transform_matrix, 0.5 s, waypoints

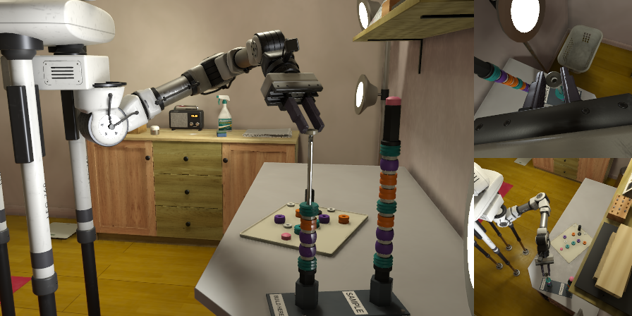R 728 -319 379, 31 -67 -67, -91 -42 1, 25. Base. Camera 583 -1172 499, 0 98 -21, 100 -1 -1
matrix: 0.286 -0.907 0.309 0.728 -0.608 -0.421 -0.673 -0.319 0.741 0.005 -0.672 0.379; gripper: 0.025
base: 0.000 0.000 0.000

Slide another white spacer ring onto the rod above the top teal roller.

matrix: 0.286 -0.907 0.309 0.728 -0.607 -0.421 -0.674 -0.319 0.741 0.005 -0.671 0.291; gripper: 0.000
